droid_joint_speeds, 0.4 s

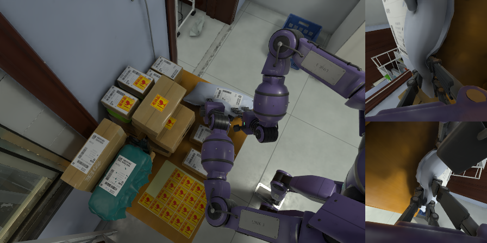R joints 102 44 -125 124 -146 95 89, 466 -200 62, 54 -47 -70, 36 -62 70, 11. L joints 67 27 -58 87 -143 46 -83, 615 -167 56, 42 -56 -72, -29 67 -68, 17. Torso joints 453. Camera 455 351 1172, 18 -31 -93, -86 -51 0

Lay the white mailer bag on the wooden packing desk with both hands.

[-0.01, 0.00, 0.00, 0.00, -0.01, 0.00, 0.00, 0.51, 0.00, 0.01, 0.00, 0.00, 0.02, -0.02, -0.02, 0.43, 0.000]
